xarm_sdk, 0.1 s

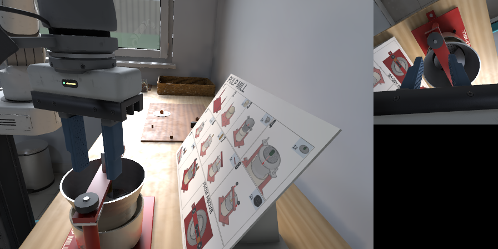R 447 -502 1051, 1 1 -100, -95 32 -1, 39. Base. Camera 541 -743 1202, 7 93 -36, 100 -5 6
arm.set_servo_cartesian([446.6, -501.6, 1051.3, -179.7, 0.4, -108.8])
arm.set_gripper_position(300)
base.move(0.0, 0.0, 0.0)

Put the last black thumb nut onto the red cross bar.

arm.set_servo_cartesian([463.7, -452.6, 1065.4, -179.7, 0.4, -103.3])
